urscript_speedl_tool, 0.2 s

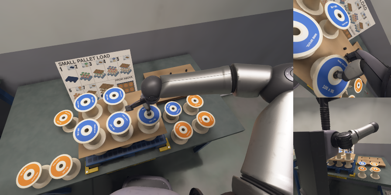R 4 504 280, 14 95 -30, -26 32 91, 18, tips 12 20 104, 18 53 105, 4 49 105, -11 45 102. Base. Camera 758, 0 82 57, 100 0 0

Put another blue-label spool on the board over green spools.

speedl(in_tool([0.001, 0.005, -0.004, 0.00, 0.00, 0.00]), a=5)
rq_move(199)
set_thumb([0.008, -0.075, 0.020])
set_index([0.004, 0.024, 0.005])
set_middle([-0.002, 0.038, 0.015])
set_ring([-0.001, 0.013, 0.005])
set_base([0.000, 0.000, 0.00])
